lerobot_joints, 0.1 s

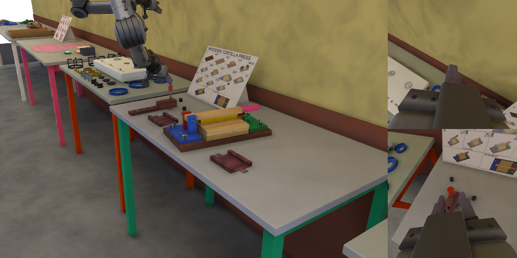R joints -3 47 -64 113 17 -29 29, 334 -106 969, 62 42 -66, 57 -82 1, 38. L joints 5 51 -29 125 50 -70 25, 535 409 1262, 80 43 -42, 48 -88 0, 0. Torso joints 666. Base. Camera -356 -1653 1407, 44 81 -38, 88 -48 0
{"right_j1.pos": -2.7, "right_j2.pos": 47.5, "right_j3.pos": -64.2, "right_j4.pos": 112.9, "right_j5.pos": 17.3, "right_j6.pos": -28.6, "right_j7.pos": 29.2, "right_grip.pos": 40, "left_j1.pos": 5.5, "left_j2.pos": 51.3, "left_j3.pos": -28.7, "left_j4.pos": 124.6, "left_j5.pos": 49.9, "left_j6.pos": -70.1, "left_j7.pos": 24.6, "left_grip.pos": 0, "t1.pos": 666.2, "forward.pos": 0.0, "left.pos": 0.0, "turn_left.pos": 0.0}

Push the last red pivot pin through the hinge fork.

{"right_j1.pos": -2.8, "right_j2.pos": 45.5, "right_j3.pos": -64.7, "right_j4.pos": 109.2, "right_j5.pos": 18.0, "right_j6.pos": -24.1, "right_j7.pos": 28.8, "right_grip.pos": 40, "left_j1.pos": 5.5, "left_j2.pos": 51.3, "left_j3.pos": -28.7, "left_j4.pos": 124.6, "left_j5.pos": 49.9, "left_j6.pos": -70.1, "left_j7.pos": 24.6, "left_grip.pos": 0, "t1.pos": 666.3, "forward.pos": 0.1, "left.pos": -0.2, "turn_left.pos": 0.0}
